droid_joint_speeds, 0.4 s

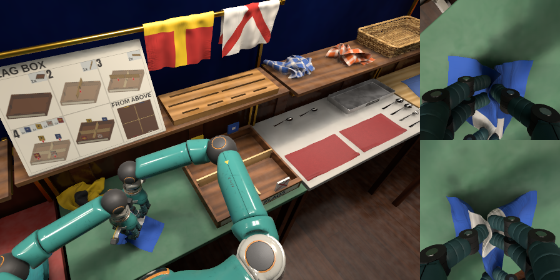R joints 107 42 -91 93 98 -71 -158, 483 -30 884, 0 6 -100, -65 -76 -5, 0, tips 0 -10 145, 12 5 146, -12 5 147. L joints 84 35 -61 109 73 -100 -43, 420 23 883, 7 0 -100, 63 77 4, 0, tips 0 9 146, 12 -7 146, -12 -6 147. Torso joints 451. Base. Camera -85 -11 1795, 61 -35 -71, -48 -88 2

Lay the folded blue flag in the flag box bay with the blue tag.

[0.17, 0.23, 0.11, 0.32, 0.09, -0.04, 0.38, 1.00, 0.000, 0.000, 0.000, 0.000, 0.000, 0.000, 0.000, 0.000, 0.000, 0.36, 0.14, -0.08, 0.20, 0.31, 0.01, -0.01, 1.00, 0.000, 0.000, 0.000, 0.000, 0.000, 0.000, 0.000, 0.000, 0.000, 0.001, 0.000, 0.000, 0.000]
